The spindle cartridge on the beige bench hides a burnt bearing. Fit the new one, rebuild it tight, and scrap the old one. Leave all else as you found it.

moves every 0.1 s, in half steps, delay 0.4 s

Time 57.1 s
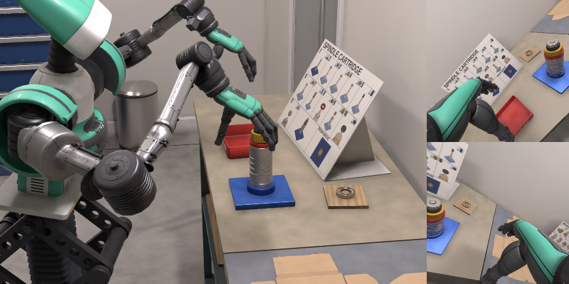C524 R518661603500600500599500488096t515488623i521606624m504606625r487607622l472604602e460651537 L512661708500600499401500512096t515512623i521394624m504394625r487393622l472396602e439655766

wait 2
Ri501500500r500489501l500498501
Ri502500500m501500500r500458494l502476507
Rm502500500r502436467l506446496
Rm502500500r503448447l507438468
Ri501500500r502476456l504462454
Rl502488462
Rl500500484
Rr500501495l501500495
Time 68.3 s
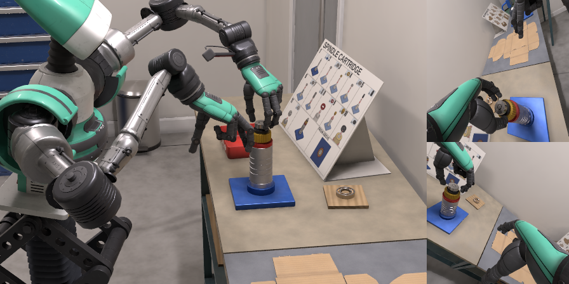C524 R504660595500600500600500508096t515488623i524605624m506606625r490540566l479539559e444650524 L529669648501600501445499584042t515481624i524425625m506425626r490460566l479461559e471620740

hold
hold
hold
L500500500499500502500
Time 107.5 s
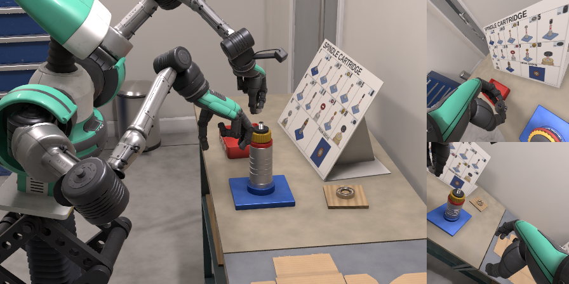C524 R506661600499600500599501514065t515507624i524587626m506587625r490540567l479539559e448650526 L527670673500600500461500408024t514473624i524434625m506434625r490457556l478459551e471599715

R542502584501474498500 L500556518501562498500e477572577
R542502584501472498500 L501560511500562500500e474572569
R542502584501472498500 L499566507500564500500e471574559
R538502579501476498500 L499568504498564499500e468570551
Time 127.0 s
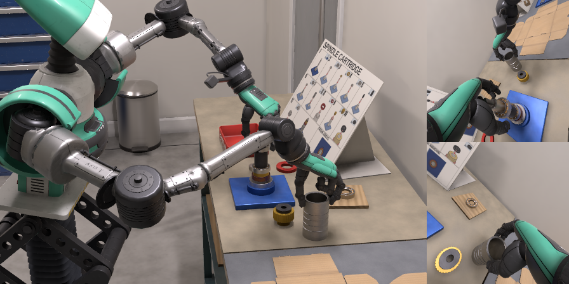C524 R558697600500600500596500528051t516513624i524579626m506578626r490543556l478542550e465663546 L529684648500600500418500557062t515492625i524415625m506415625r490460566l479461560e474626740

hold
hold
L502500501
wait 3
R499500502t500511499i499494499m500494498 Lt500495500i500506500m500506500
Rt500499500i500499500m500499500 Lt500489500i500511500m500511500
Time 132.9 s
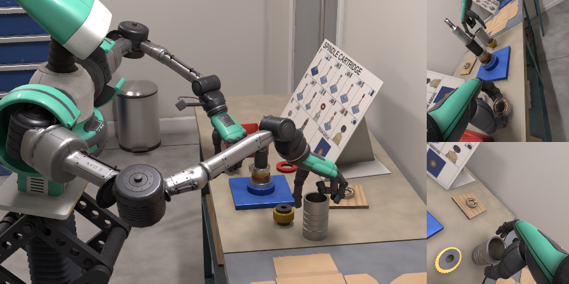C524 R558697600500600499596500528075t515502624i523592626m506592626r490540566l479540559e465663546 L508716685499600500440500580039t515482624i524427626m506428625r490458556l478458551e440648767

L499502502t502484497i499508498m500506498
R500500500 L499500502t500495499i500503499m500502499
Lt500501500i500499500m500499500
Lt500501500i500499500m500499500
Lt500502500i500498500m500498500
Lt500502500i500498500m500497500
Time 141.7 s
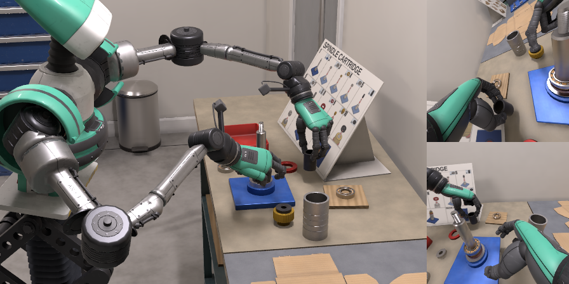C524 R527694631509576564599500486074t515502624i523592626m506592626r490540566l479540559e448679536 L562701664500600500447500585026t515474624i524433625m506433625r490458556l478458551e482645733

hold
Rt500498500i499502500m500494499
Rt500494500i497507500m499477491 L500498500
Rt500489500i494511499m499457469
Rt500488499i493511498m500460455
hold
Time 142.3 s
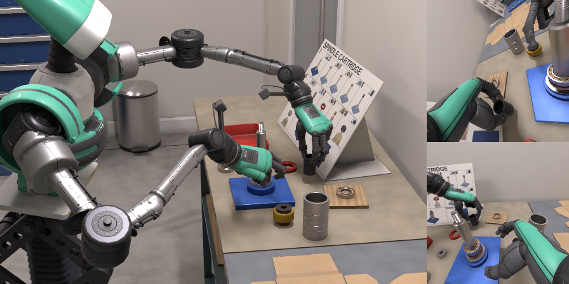C524 R527694631509576564599500486074t515502624i523592626m506592626r490540566l479540559e449679536 L562703663500600500448500586026t515474624i524433625m506433625r490458556l478458551e483646733

Rt500496499
Rm500498493
Rm500500495
R499500502t500502501i499493502 L500500500
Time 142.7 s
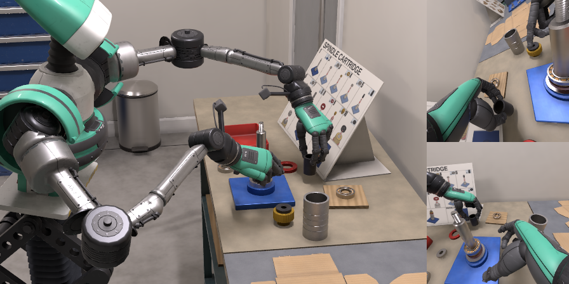C524 R527694631509576564599500486070t515492624i518603625m505550597r490540566l479540559e449679536 L562703663500600500448500585026t515474624i524433625m506433625r490458556l478458551e483646733

R501510514t500508502i499487502 L500514500t503481494i498511497
R504520527t500512501i500485501 L500528500
R508524540t500513501i500489500 L499530502
R509522552i500498499 L500520500
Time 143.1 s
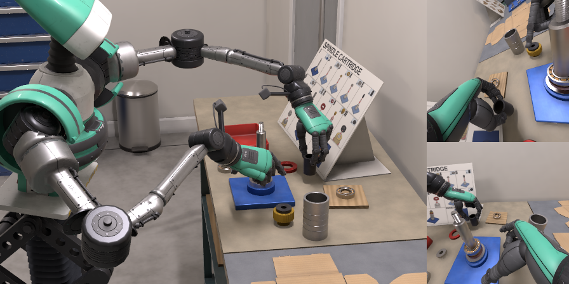C524 R527694631509576564599500486072t515488623i515606624m506543576r490540566l479540559e449679536 L562703663500600500448500585026t515474624i524433625m506433625r490458556l478458551e483646733

R506514555t500505499i500496500 L499510502
R506504552t500503498
R507500542t500498499i500495500
R504500529t500506501i500490500m500500498r500501498l500500499
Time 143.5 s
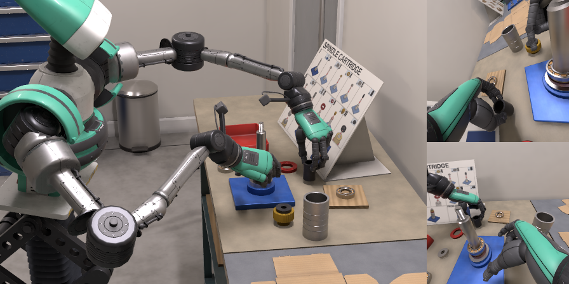C524 R528697636509576564599500486053t515498625i515589626m506543575r490540566l479540559e451682540 L562707663500600500448500586026t516474624i524432625m506433625r490458556l478458551e483649733

R502500517t500503500i500501500m500500499r500501500l500499500
Rt500508500i500496500
Rt500501499i500505500m500500501r500500501
R498498499 Lt501482495
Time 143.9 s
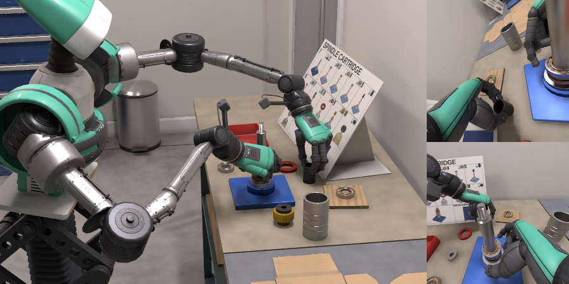C524 R529699647508576564599500487045t515505624i515586625m506543575r490540566l479540559e457684548 L562709664500600500448500585026t516474624i524432625m506433625r490458556l478458551e483649733

Rt500501500i500497500 Lt500486496i499509497m500506498
R498498499t500507500i500489500 L500500500t500495499i499503499m500502499
R498498496t500512500i500489500 Lt500501500i500499500m500499500
Rt500511500i500488500 Lt500501500
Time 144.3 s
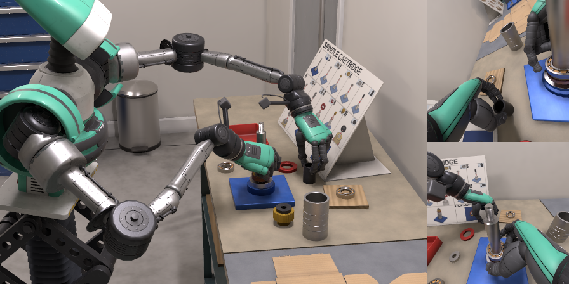C524 R529700649509576564599500486038t515510625i515582625m506543574r490541566l478539559e458685550 L562709664500600500448500585026t516474624i524432625m506433625r490458556l478458551e483649733

Rt500510500i500497500 Lt500501500i500498500m500498500
Rt500501500i500495499 Lt500502500i500498500m500497500
Rt501508498i502487497m500500498r500500498l501501498 Lt500505500i500494500m500493500r500501501l500501501
Rt502516497i503479495m500500497r500500497 Lt500510500i500491500m500490500r501503503
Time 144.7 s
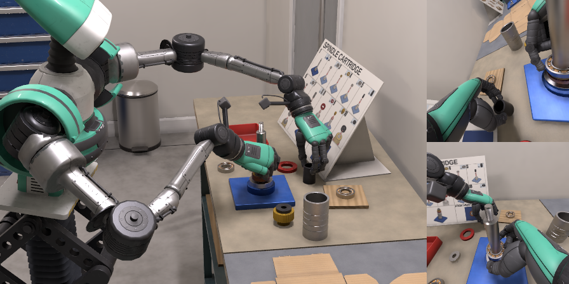C524 R529699649509576564599500486033t515513624i515577626m506543574r490540566l478539559e457685550 L562709664500600500448500585027t516475624i524432625m506433625r490458556l478458551e483649733

Rt501518496m500500497l501501497 Lt500508500r500502506l501502505
Rt501521496i502478495m500500497r500500497 Lt499505500l501501504
Rm500500497r500500497l500500498 Ll501502504
Rt501520496m500500497l500500498 L498494499t499501500i500499500m500499500r500500502l500500504
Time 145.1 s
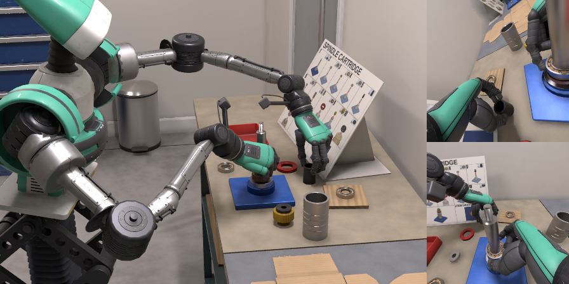C524 R529699649509576564599500486026t515517625i515574626m506543574r490540566l479539559e457685550 L562709664500600500448500585034t516478624i524428625m506429625r490458556l478459551e483649733

Rm500500497r500500497l500500498 L498476499t500507500i500493500m500493500r500500502l500500504
R498496499 L497458500t500506500r500500502
R497476500m500500497r500501497l500501498 L487450503r500500502e493474512
R497448500 L477450502498498499500r500500502
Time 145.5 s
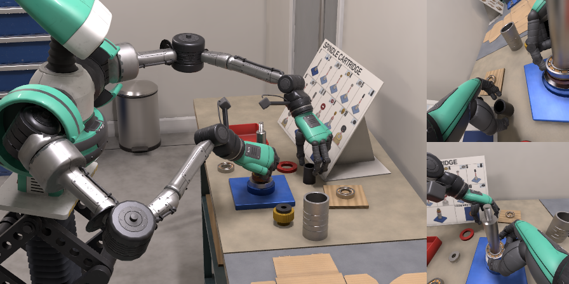C524 R529699649509576564599500486025t515518624i515573626m506544570r490541562l479540556e457685550 L562709664500600500448500585050t515486624i524421625m506421625r490460562l479461556e483649733

R497420500m500500497r500501498l500501498e520474507 L475466502492488504500
R497404500e528466510 L478488505485474508500
R500394500m500501498r500501498l500501499e531456510 L474500507478462510500
R498394499e532452511 L462504508474456512500
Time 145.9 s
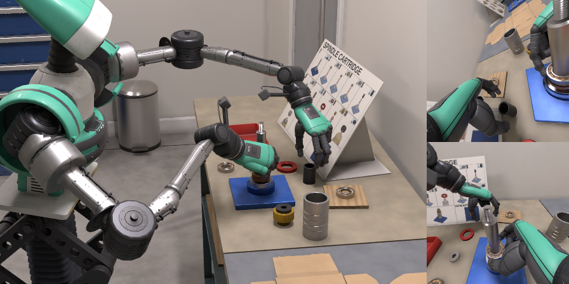C524 R529698649509576564599500486025t515518624i514573626m506544566r490541559l478540554e458684550 L561702664500600500448500585062t515491624i524415625m506414625r490460565l478461560e482646734

R497400497e528454510 L451502509471452513500
R495418493e520462507 L443506509470448514500
R493448474500502500500 L441506508467446514500
R489482451500506500500 L441508508466446516500
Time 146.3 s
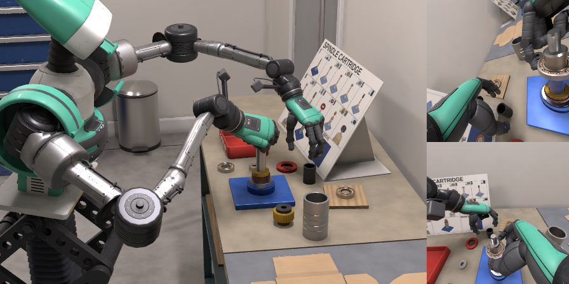C524 R529679649509576564599500486025t515518624i514573626m506544563r490542557l478541552e463677551 L556698664496599489433505574063t515492624i524414625m506414625r490460566l478461560e477644741

R485510428500508500500 L440508507469446516500
R481526411500510500500 L440508507469446516500
R477532403500510500500 L442506507470450514500
R476534404500510500500 L448504506471454513500
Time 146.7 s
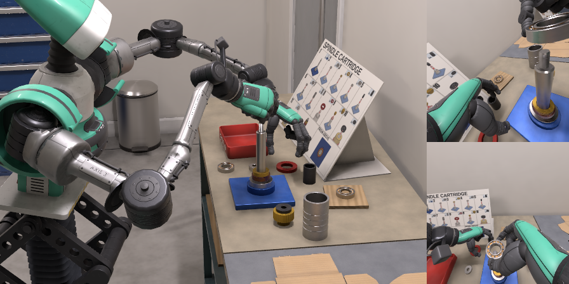C524 R529662646509576564599500486026t515518624i514573626m506545563r490542556l478542551e467669552 L544698665496594466410512542063t515492624i524414625m506414625r490460566l478461560e465644753

R479544410500512500500 L459504505478464510500
R481558417499514502500 L473504504485476508500
R484572429499514502500 L487502500492488504500
R488584443500512500500 L497500500
